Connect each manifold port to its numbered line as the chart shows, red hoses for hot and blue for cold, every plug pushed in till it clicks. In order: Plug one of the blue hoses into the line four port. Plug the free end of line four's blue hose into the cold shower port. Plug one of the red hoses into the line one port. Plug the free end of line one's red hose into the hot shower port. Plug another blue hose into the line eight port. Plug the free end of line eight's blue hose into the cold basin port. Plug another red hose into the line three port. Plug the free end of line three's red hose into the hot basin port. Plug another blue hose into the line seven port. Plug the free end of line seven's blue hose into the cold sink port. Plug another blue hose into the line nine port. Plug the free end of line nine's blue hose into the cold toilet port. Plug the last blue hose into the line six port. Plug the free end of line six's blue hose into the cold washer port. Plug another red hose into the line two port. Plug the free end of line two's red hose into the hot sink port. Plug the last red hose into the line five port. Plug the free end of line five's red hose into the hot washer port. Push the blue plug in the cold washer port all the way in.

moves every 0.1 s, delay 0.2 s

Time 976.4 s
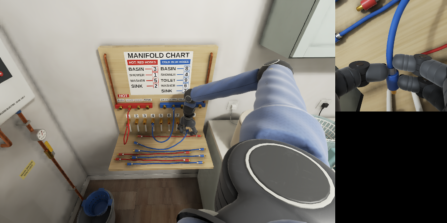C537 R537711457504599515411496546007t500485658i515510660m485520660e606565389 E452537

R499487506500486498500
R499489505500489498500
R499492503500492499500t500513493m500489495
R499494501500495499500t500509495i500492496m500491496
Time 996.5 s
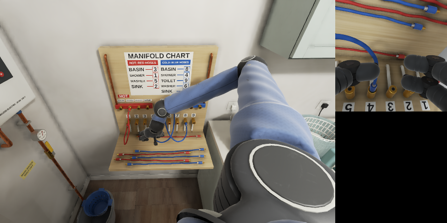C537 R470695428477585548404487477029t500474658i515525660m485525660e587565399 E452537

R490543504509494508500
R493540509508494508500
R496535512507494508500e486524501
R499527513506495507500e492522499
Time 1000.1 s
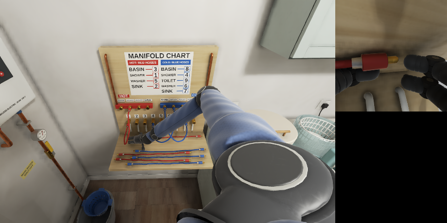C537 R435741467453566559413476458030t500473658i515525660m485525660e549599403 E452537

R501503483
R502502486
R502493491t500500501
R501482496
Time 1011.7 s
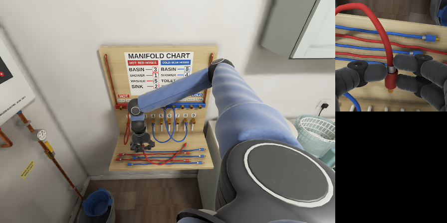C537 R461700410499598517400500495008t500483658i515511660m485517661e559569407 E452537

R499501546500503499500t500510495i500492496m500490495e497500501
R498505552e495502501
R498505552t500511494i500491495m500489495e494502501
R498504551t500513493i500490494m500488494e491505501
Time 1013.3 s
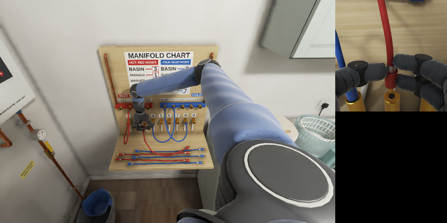C537 R456704460502598517400500507008t500483659i515511660m485517661e545570409 E452537

R499499506499499501500
R499499506
R499498506
R501498505
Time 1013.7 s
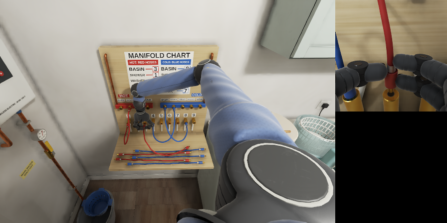C537 R455705462501599516400500506008t500483659i515511660m485517661e545570409 E452537

R501498502
hold
hold
R500498500
R500498502i500491495m500489494
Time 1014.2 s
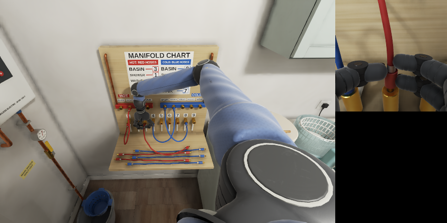C537 R456705465501599516400500506008t500483659i515511660m485517661e544571409 E452537

R500498504t500513493i500490494m500488494
R500498505t500514492i500488494m500487493
R500498505t500515491i500488493m500486492
R500498506
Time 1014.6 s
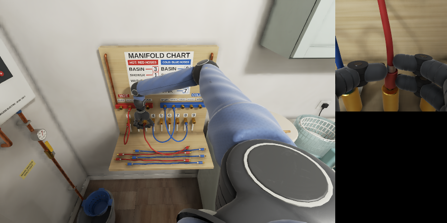C537 R455705466501599516400500506008t500483659i515511660m485517661e543571409 E452537

R500498508
R500497509
R500497509
R500497510
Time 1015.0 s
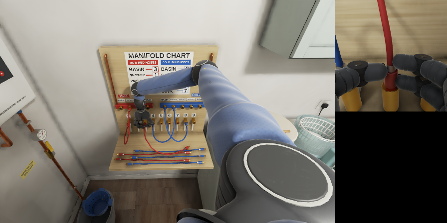C537 R455705468501599516400500506008t500483659i515511660m485517661e542571410 E452537

R500498499
hold
hold
hold
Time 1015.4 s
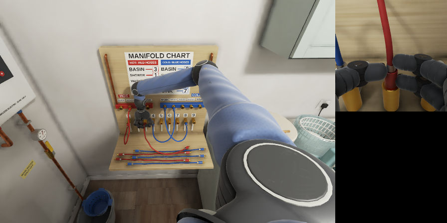C537 R456705469500599517400500506008t500483659i515511660m485517661e543571410 E452537

hold
hold
R500497499m500486493
R500497498t500509494i500495496m500491495
Rt500498499i500506498m500501497
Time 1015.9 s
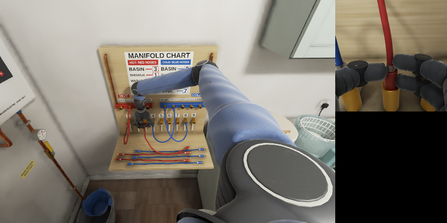C537 R456705468501599516400500506008t500483659i515511660m485517661e543571409 E452537

R500498497t500491500i500511500m500507499
Rt500490500i500513500m500508499
R500497495t500492501m500507501
R500494491t500497500
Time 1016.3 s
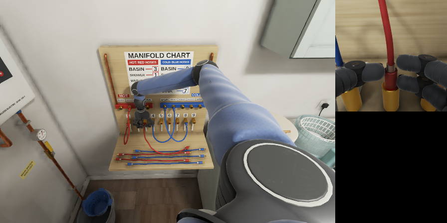C537 R455705467501599516400500506019t500478658i515518659m485520660e543571409 E452537

R502492486m500501500
R507493475
R511495464
R512495454500501500500
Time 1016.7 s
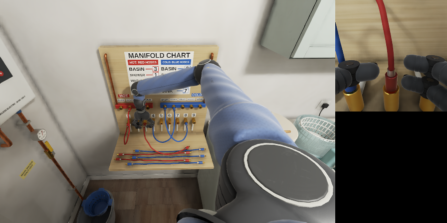C537 R456703463501599516400500506030t500473658i515525660m485525660e545570409 E452537

R510494449e518497498
R507493447
R502492446
R501493445
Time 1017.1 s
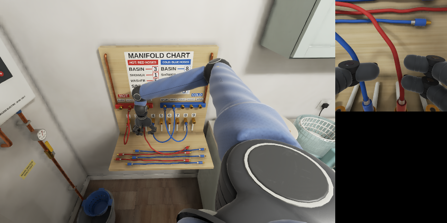C537 R460701443500598517400499507030t500473658i515525660m485525660e555569408 E452537

R502493445
R507496448499502499500e502501499
R515501454499505499500e506500499
R529510472499510500500
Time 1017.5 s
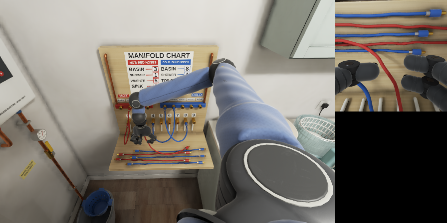C537 R462698419500598517400499507030t500473658i515525660m485525660e560569407 E452537

R542519491500514500500
R548523499500516499500
R548524501500516499500
R548524501500516500500
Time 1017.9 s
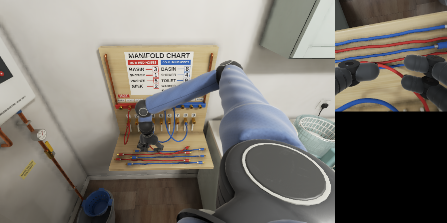C537 R476704410504598517403500524030t500473658i515526660m485525660e568571405 E452537

R548523500501516500500e532502490
R547522501501516500500
R547522501501516499500
R548522501501516499500
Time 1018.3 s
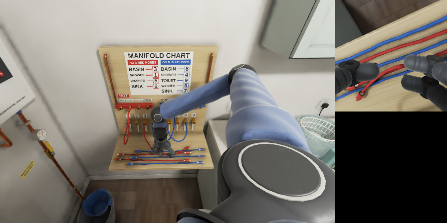C537 R497716410509598516412500547030t500473658i515526660m485525660e581573401 E452537

R547522502501515500500
R548523502501515500500
R546522504501516500500
R540519513500514500500
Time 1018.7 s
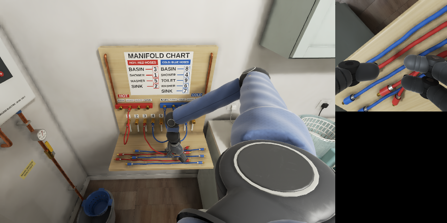C537 R519727412513598515426500567030t500473658i515526660m485525660e592575396 E452537

R532514525500511500500e506499497
R517507538501506500500
R503500548
R498498546
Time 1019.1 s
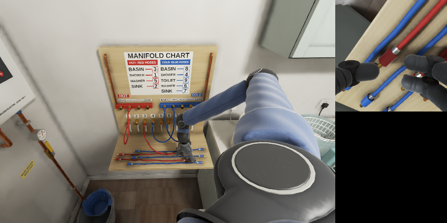C537 R535735420516598512441500580030t500473658i515525660m485525660e598575393 E452537

R499498540
R500497530
R500497520500500500500
R500497509
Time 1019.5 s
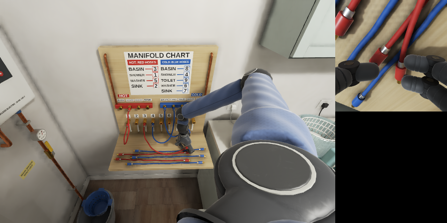C537 R535735440517598512441500581030t500473658i515526660m485525660e594576395 E452537

hold
R500498499
R500498499
hold
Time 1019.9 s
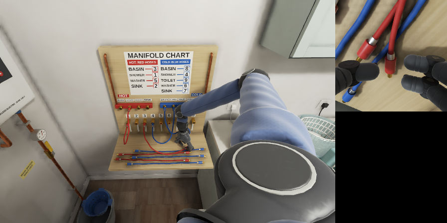C537 R535735444517598512441500580030t500473658i515526660m485525660e592576396 E452537

Rt500501500i500499500
R500498498500499501500t500505499i500497499m500497499
R500500498t500504500i500496500m500496500
R500506498500499500500t500505498i500497499m500496499
R500511499t500499501i500500501m500500501
R500511499t500501500i500498500m500498500
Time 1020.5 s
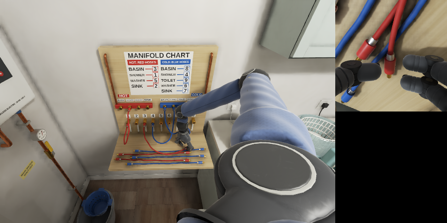C537 R535735444516598513440500580024t500477658i515523659m485523659e592576395 E452537

R499507500t500498501i500500501m500500501
R496502503t500500501i500499500e492501503
R494501505
R493504507
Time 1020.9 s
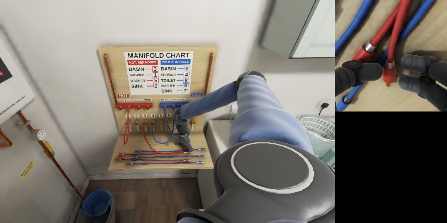C537 R535740444517598513439500579021t500477658i515522660m485521660e590579396 E452537

R494508506
R494508505
R495508503t500506500i500495500m500495500
R497506501502501502500
